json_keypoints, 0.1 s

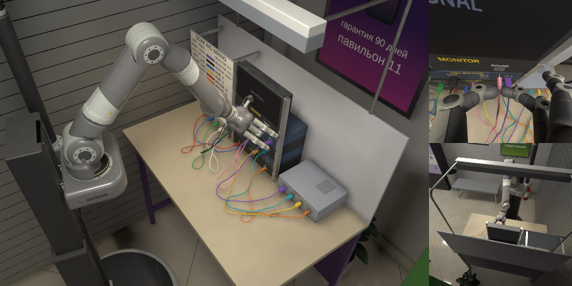R 730 72 275, 70 1 -71, 15 -98 14, 2, tips 0 -15 158, 30 94 176, 0 10 161, -30 94 177. Camera 146 -994 1338, 25 68 -69, 94 -35 0
{"arm": {"points": [645.8, 70.7, 360.7, 728.5, 82.3, 273.8, 731.7, 60.8, 276.8], "thumb": [0.0, -15.2, 157.9], "index": [30.3, 94.0, 176.2], "middle": [0.0, 10.1, 161.3], "ring": [-30.3, 93.7, 176.5]}}

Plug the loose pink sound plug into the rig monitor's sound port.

{"arm": {"points": [650.7, 73.5, 362.1, 732.9, 82.1, 274.5, 735.6, 62.5, 277.4], "thumb": [0.0, -8.7, 154.4], "middle": [0.0, 0.0, 155.8], "ring": [-30.3, 94.2, 176.5]}}
